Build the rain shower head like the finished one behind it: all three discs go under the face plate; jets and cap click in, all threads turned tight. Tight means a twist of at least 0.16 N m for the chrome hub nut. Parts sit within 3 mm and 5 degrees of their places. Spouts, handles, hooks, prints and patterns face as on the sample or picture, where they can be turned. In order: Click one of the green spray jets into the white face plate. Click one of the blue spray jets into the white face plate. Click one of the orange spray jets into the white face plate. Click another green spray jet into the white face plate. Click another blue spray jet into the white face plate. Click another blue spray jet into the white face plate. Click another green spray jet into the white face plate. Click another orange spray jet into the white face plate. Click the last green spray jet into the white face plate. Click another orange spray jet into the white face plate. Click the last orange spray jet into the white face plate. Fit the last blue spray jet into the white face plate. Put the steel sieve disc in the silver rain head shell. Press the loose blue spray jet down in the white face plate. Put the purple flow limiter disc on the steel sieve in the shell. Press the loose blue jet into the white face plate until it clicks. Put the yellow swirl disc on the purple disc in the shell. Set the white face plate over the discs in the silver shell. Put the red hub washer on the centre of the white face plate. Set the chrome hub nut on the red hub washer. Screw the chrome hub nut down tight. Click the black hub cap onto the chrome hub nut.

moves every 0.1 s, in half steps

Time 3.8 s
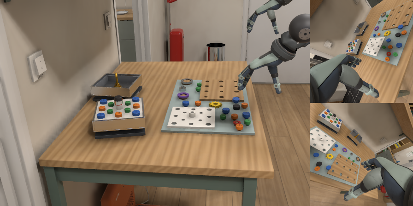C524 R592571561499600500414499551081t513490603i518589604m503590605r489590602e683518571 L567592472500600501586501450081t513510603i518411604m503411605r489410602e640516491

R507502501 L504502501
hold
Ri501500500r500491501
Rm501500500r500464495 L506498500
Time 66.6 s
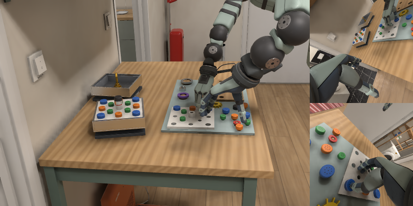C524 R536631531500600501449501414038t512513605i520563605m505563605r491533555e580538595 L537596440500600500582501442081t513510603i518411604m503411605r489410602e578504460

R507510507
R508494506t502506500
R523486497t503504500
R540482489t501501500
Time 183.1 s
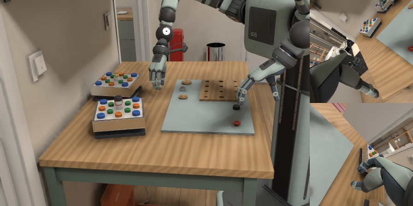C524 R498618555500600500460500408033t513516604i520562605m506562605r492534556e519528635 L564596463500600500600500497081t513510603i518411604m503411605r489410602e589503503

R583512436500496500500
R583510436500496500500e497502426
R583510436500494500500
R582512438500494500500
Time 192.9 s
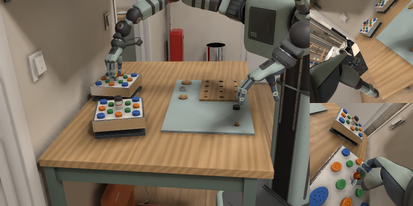C524 R449617594500600500448500414023t513520605i520556605m505556606r492536547e518541647 L564596463500600500600500497081t513510603i518411604m503411605r489410602e589503503

Rt500496500r500499504
Rr500500505
Ri500502500r500499505
Rr500499504
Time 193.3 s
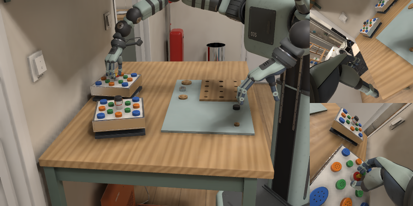C524 R449617594500600500448500414033t513516605i520562605m505562606r492534553e518541647 L564596463500600500600500497081t513510603i518411604m503411605r489410602e589503503

Rt499500499r500499503
hold
Rt499500500
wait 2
R503484500
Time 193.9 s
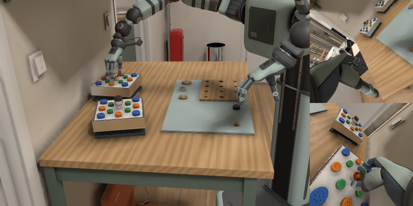C524 R449617594500600500448500414033t512516605i520562605m505562606r492534555e518541647 L564596463500600500600500497081t513510603i518411604m503411605r489410602e589503503

R506468500
R517468500500496500500
R534478500500492500500t500499500i500501500m500502499
R559492500500490500500t500498500i500502500e516494535
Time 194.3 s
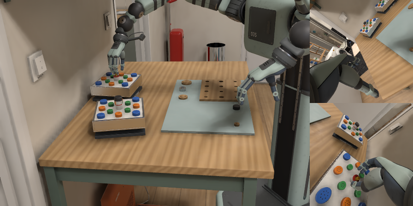C524 R454612594500600500452500412034t512516605i520563605m505563605r492534555e520537650 L564596463500600500600500497081t513510603i518411604m503411605r489410602e589503503

R579506500500488500500
R595516498500486500500
R600518498500484500500
R603520498500484500500
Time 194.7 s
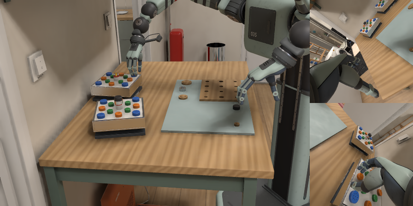C524 R474615594500600500461500408037t512515605i520564605m505564605r492534555e526537661 L564596463500600500600500497081t513510603i518411604m503411605r489410602e589503503

R602522497500486500500
R605524497500486500500
R603524498500486500500
R602524497499486499500e518524532
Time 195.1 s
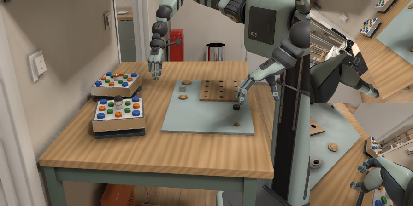C524 R494620593499600500470500405037t512515605i520564605m505564605r492534555e531539670 L564596463500600500600500497081t513510603i518411604m503411605r489410602e589503503

R599526497501486499500e513524524
R591524497501486499500
R581524498500486500500
R565522500500488500500
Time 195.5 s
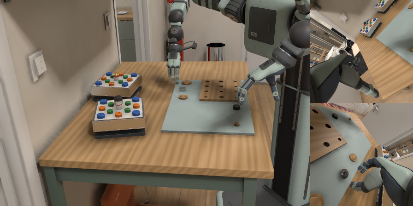C524 R515627593500600500481500402037t512515605i520564605m505564605r492534555e534544675 L564596463500600500600500497081t513510603i518411604m503411605r489410602e589503503

R548520500500490500500
R527514499499494499500
R511508500
R503504500
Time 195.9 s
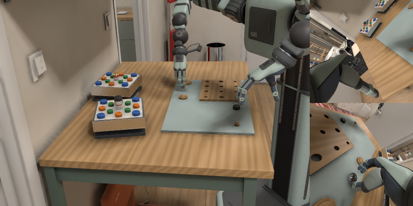C524 R520629592500600500485500401037t512515605i520564605m505564605r492534555e534546676 L564596463500600500600500497081t513510603i518411604m503411605r489410602e589503503

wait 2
R501498501
R501500501
R501510501
R500522500
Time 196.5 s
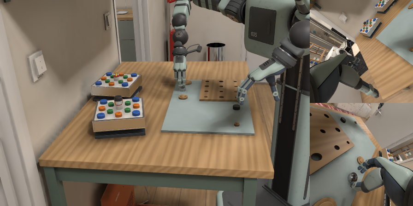C524 R520631592500600500485500401037t512515605i520564605m505564605r492534555e534546676 L564596463500600500600500497081t513510603i518411604m503411605r489410602e589503503

R500524500
R501518501t500503500i500499500m500499500
R501512501t500506500i500495500m500496500
R503506500
